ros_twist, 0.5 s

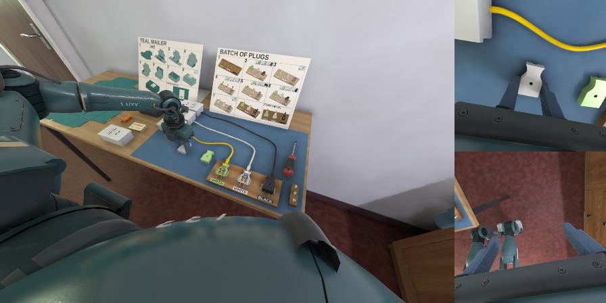R 329 -350 201, 0 0 -100, 0 -100 0, 110. L 428 367 16, 0 0 -100, -7 -100 0, 35. Base. Head 23 49. Camera 101 30 481, 61 26 -75, 39 -92 0

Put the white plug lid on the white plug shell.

right_twist: {linear: {x: 0.000, y: 0.000, z: 0.000}, angular: {x: 0.00, y: 0.00, z: 0.00}}
right_gripper: {position: 0.110}
left_twist: {linear: {x: -0.005, y: -0.033, z: 0.081}, angular: {x: 0.00, y: 0.00, z: 0.00}}
left_gripper: {position: 0.000}
cmd_vel: {linear: {x: 0.000, y: 0.000}, angular: {z: 0.000}}
head: {pan: 0.00, tilt: 0.00}
